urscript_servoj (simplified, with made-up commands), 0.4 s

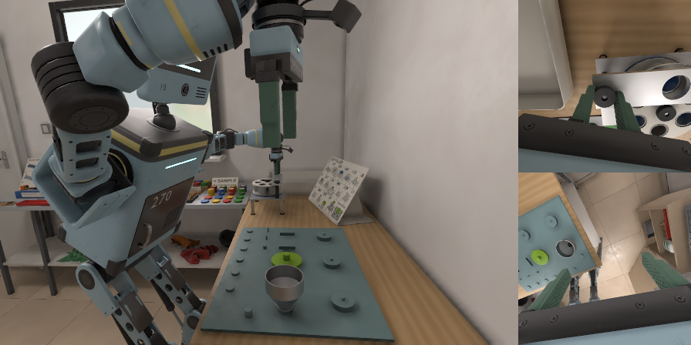R joints 155 34 -104 53 111 -114 20, 569 -349 493, 0 0 -100, 0 -100 0, 110. L joints 92 97 -69 62 -85 87 140, 295 786 186, 0 0 -100, -10 -100 0, 31. Torso joints 400. Base. Camera 644 -705 517, -29 93 -21, 96 29 -4
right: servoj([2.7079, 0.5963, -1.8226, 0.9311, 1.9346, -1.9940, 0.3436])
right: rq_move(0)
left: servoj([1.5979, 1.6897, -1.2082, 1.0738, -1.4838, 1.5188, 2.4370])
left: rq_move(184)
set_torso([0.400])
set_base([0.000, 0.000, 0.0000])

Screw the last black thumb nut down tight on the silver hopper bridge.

right: servoj([2.7083, 0.5981, -1.8225, 0.9336, 1.9347, -1.9937, 0.3446])
left: servoj([1.6720, 1.6950, -1.2706, 1.0861, -1.4975, 1.5198, 1.5585])
left: rq_move(209)
set_base([0.000, 0.000, 0.0002])
